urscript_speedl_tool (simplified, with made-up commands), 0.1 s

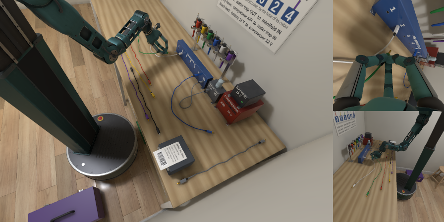R 48 598 842, 71 69 -12, 33 -49 -81, 0, tips 0 -10 149, 0 0 146, -9 5 151. Base. Camera 1432, 8 84 54, 100 -9 0

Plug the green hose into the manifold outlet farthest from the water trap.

speedl(in_tool([0.062, -0.079, 0.044, 0.44, 0.49, -0.36]), a=5)
rq_move(213)
set_thumb([0.000, -0.010, 0.015])
set_index([0.015, 0.010, 0.020])
set_middle([-0.010, 0.005, 0.025])
set_base([0.000, 0.000, 0.00])
